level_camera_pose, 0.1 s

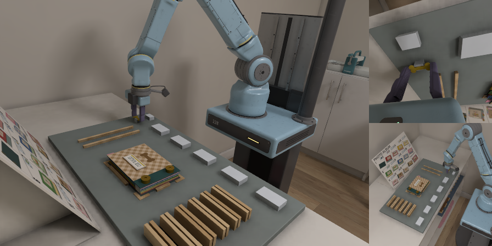R -132 368 840, 0 100 0, 66 0 -75, 42. Base. Camera 410, 3 41 91, 100 -6 0
R467592460500600500566500425042 B500500500

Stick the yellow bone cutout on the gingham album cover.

R467588460500600500566500425038
